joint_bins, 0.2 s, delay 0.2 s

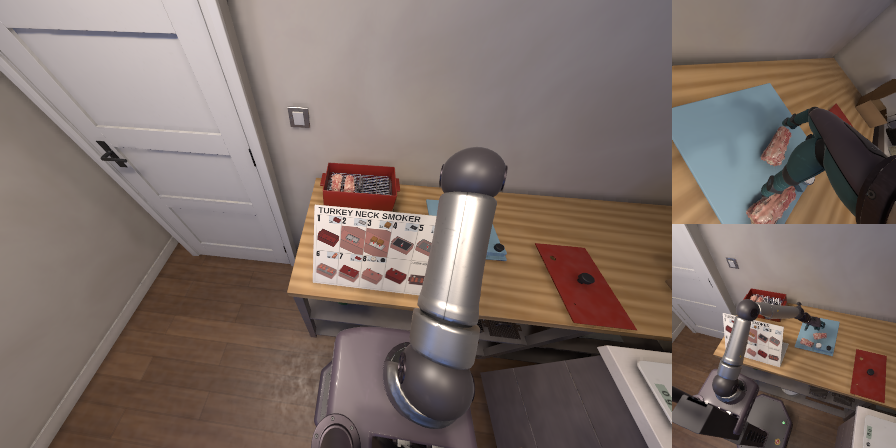R joints 6 55 -22 78 -20 23 63, 641 -278 101, 0 1 -100, 47 -88 0, 96, tips 15 -11 123, 23 101 126, 6 105 125, -10 40 66, -21 39 60. Torso joints 794. Base. Camera 17 163 792, 60 8 -80, 13 -99 0

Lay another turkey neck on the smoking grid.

130 130 128 126 129 129 128 255 128 128 128 128 128 128 128 128 128 128 128 128 128 128 128 128 128 128 128
